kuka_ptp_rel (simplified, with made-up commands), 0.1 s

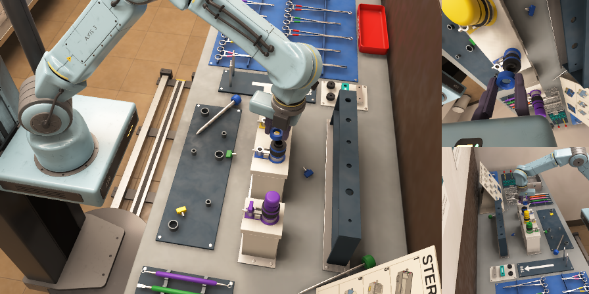R joints -25 38 -39 86 4 77 65, 616 10 206, 0 1 -100, 96 -27 0, 29. Torso joints 575. Base. Camera 597 -623 917, -12 62 -77, 98 19 0

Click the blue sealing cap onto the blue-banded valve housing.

PTP_REL {A1 0.27, A2 0.35, A3 0.20, A4 -0.25, A5 0.08, A6 0.07, A7 -0.28}
GRIP(0.0)
